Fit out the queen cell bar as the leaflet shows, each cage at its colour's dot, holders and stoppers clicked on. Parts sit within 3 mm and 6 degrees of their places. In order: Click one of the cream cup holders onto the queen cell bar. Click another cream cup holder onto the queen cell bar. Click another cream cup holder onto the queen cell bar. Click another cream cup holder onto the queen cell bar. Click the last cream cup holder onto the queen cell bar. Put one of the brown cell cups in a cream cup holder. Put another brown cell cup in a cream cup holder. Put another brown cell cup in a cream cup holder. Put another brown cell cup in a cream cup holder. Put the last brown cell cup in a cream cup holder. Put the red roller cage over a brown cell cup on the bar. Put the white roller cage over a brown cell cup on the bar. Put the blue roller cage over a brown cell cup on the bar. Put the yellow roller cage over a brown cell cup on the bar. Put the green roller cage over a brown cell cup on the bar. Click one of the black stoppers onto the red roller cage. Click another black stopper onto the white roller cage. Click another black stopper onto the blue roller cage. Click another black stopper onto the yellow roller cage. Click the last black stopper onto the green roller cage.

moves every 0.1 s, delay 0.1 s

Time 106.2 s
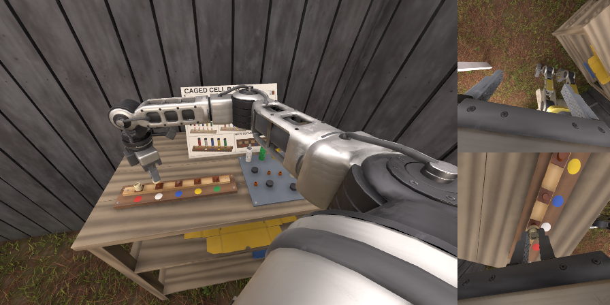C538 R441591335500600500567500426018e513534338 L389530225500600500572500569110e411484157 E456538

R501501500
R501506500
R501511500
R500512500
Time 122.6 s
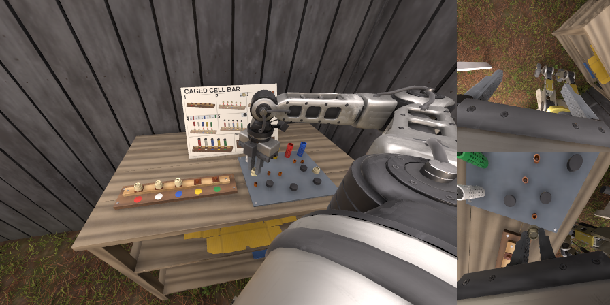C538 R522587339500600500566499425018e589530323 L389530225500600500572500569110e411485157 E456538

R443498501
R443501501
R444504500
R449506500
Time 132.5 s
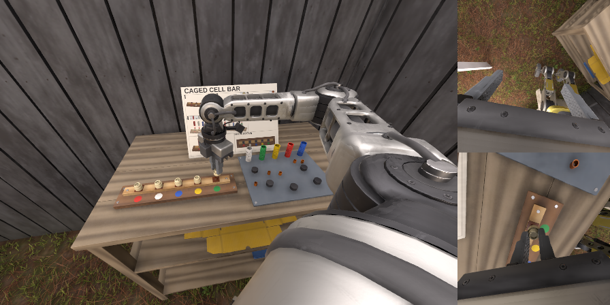C538 R490590342500600500567500425018e562533339 L389530225500600500572500569110e411484157 E456538

hold
hold
hold
R500506500
R500511500
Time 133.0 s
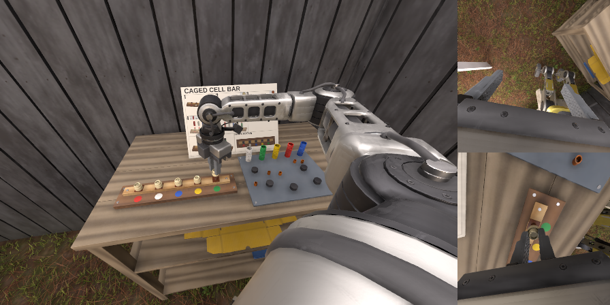C538 R490591342500600500567500425018e561533339 L389530225500600500572500569110e411484157 E456538

R500511500
R500509501
R500508501
R500508500
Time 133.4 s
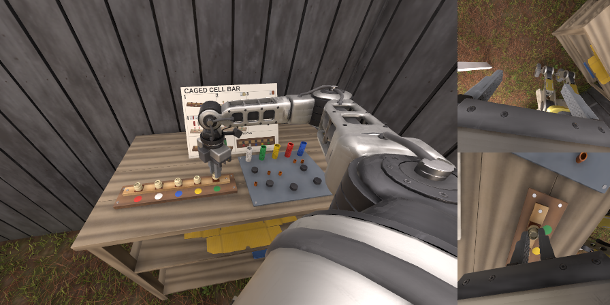C538 R490595342500600500567500425018e561534339 L389530225500600500572500569110e411484157 E456538

R500509499
R500512499
R500515499
R500517500
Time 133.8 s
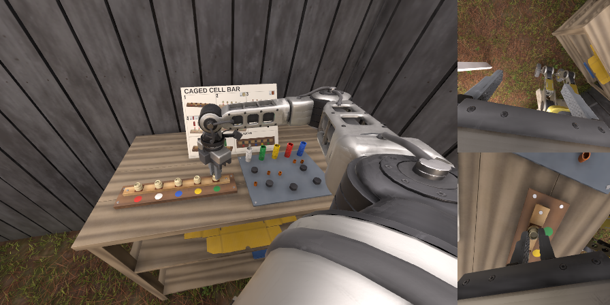C538 R489597343500600501567501425018e561535340 L389530225500600500572500569110e410485157 E456538

hold
hold
hold
R501506500
R501501500499500500512
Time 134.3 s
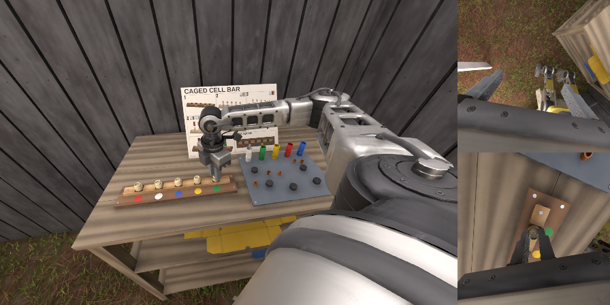C538 R489598343500600501567501425018e561536340 L389530225500600500572500569110e410485158 E456538

R501499500
R500499500
hold
R500498500
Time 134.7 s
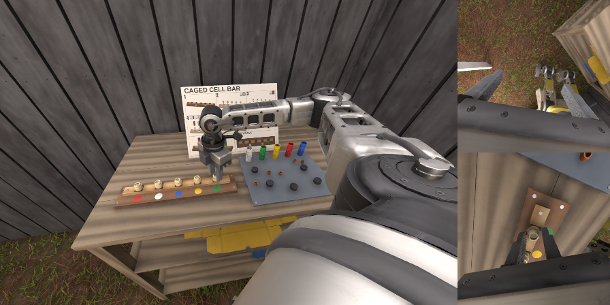C538 R490598342500600500567500425030e561535339 L389530225500600500572500569110e411484157 E456538

R503489500
R509479500
R524481498
R541491497
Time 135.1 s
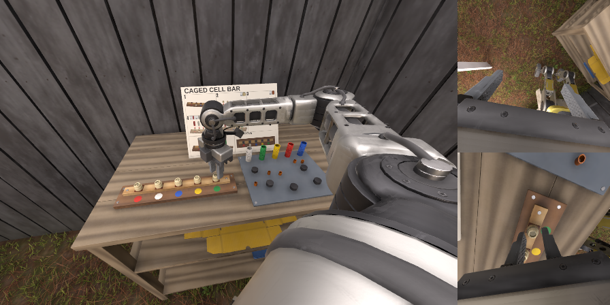C538 R491593342499600500567500425030e563534338 L389530225500600500572500569110e411484157 E456538

R551501497
R553508496500500499492
R548513496
R541514497
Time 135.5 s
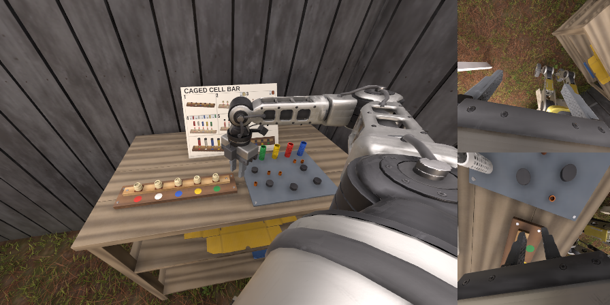C538 R511592341500600500567500425022e582532329 L389530225500600500572500569110e411484157 E456538

R530513498
R519510498
R509506500
hold
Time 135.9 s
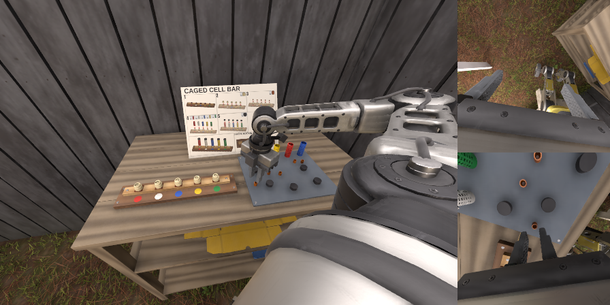C538 R525598339500600500567500425022e593530320 L389530225500600500572500569110e411484157 E456538

hold
hold
R499507500
R499514500
R500515500
